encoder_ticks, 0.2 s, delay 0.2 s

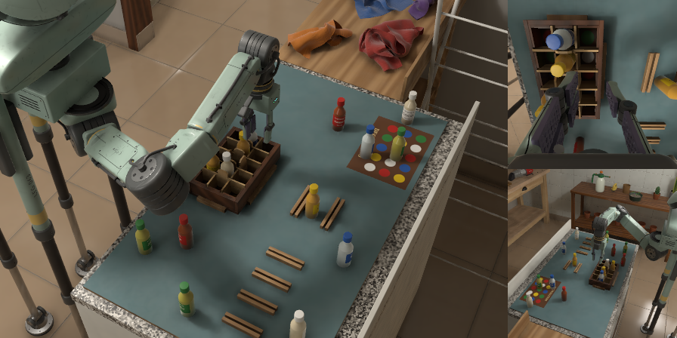R joints 32 108 -66 115 117 -102 1, 558 199 164, 0 1 -100, 100 0 0, 36. Torso joints 614. Base. Camera 1096 -781 1273, -33 58 -74, 87 49 0
2409,3274,1295,3362,3381,885,2055,36,614,0,0,2048

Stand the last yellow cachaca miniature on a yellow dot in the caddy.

2407,3255,1247,3196,3303,852,1876,36,613,0,0,2048
